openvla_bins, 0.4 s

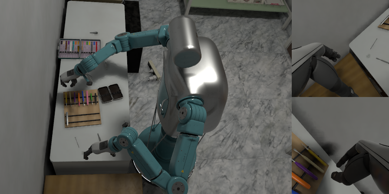R -419 -63 1637, -20 44 87, -97 1 -23, 7, tips 15 31 124, 15 62 126, 7 44 74. L -201 258 1340, -13 57 81, 99 0 15, 96, tips 15 12 123, 21 -106 124, 4 -106 125. Base. Camera 1598, 13 -56 -82

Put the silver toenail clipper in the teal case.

133 188 86 114 131 116 18 128 128 128 128 128 128 128 128 128 128 128 128 128 128 128 255 128 128 128 128 128 128 128 128 128 128 128 128
